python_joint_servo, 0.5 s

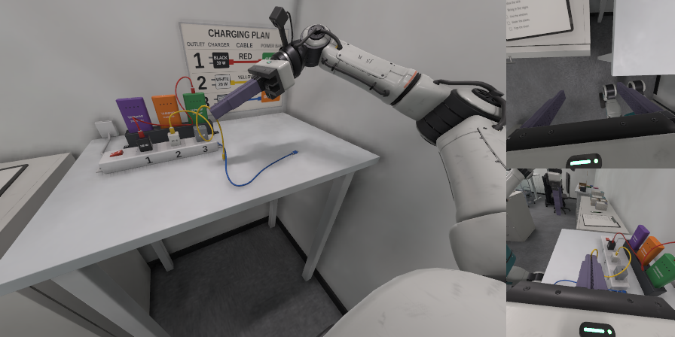R joints 115 61 -92 84 -31 70 -52, 516 -182 145, 20 86 -47, 97 -22 0, 2. L joints 139 51 -106 95 -58 110 -134, 400 280 94, 0 0 -100, 0 -100 0, 128. Torso joints 113. Base. Head -32 34. Camera 145 -47 251, 70 -44 -56, -53 -85 0
right.servo_j([2.006, 1.065, -1.611, 1.463, -0.548, 1.226, -0.911])
right.gripper.move(0.002)
left.servo_j([2.418, 0.887, -1.844, 1.662, -1.004, 1.912, -2.341])
left.gripper.move(0.128)
torso.move(0.113)
base.move(0.000, 0.000, 0.000)
head.move(-0.559, 0.594)

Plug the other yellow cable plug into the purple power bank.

right.servo_j([1.821, 1.090, -1.549, 1.301, -0.234, 1.371, -1.251])
right.gripper.move(0.000)
left.servo_j([2.419, 0.886, -1.844, 1.659, -1.003, 1.914, -2.342])
torso.move(0.112)
